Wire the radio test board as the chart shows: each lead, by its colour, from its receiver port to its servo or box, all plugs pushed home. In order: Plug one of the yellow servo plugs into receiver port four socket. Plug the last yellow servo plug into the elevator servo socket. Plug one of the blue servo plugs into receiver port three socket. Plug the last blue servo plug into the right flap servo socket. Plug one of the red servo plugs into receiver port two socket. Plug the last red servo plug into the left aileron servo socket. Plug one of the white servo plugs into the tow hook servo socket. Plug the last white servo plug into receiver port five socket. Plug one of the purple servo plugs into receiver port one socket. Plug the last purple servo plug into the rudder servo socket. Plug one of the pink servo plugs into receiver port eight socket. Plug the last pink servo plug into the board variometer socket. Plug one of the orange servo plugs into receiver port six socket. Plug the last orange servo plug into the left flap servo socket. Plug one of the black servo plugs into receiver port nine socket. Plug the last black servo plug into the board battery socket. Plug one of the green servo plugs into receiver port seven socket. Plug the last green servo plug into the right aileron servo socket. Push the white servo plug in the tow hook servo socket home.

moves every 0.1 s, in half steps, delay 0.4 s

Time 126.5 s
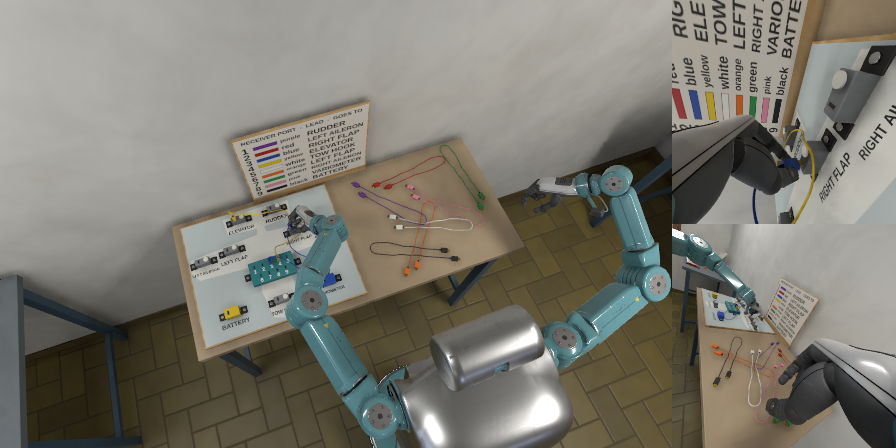C564 R645778398472595487416483551015t515526624i515568625m507544574e703772338 L463823404437577491535518408002t515465624i516441626m507455563e481767320

L503518502483486489500
L503518502483486489500
L504518498492496495500
L503516495500506500500t509470486
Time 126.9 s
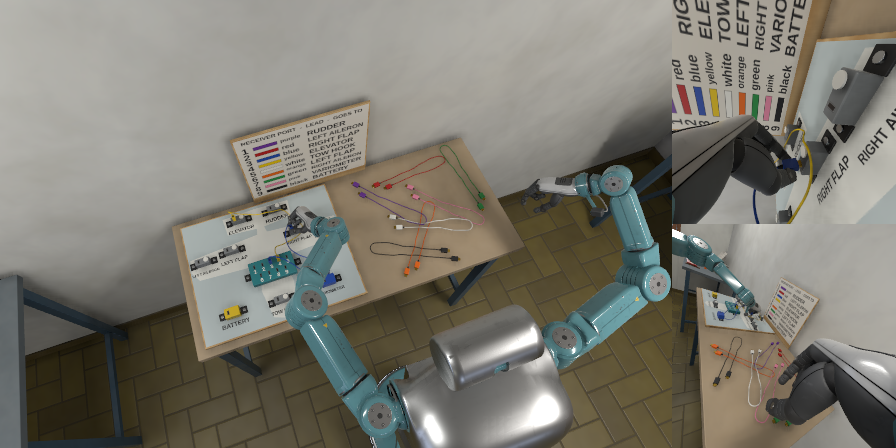C564 R645778398472595487416483551015t515526624i515568625m507544574e703772338 L463824404438577486542517411002t512464623i515440626m507455563e483768322

L501512494498516499500
L500508496492522497500
L499506497490524496500
L499504497493520496500
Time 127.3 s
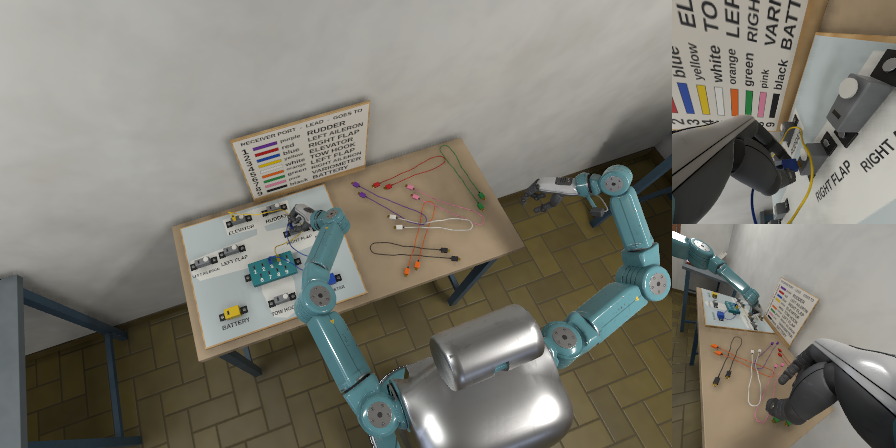C564 R645778398472595486416483551015t515526624i515568625m507544574e703772338 L463824405441578480545512411001t511464623i515440626m507455563e486769324

hold
hold
hold
L503508499502494504500t508466483i508537480
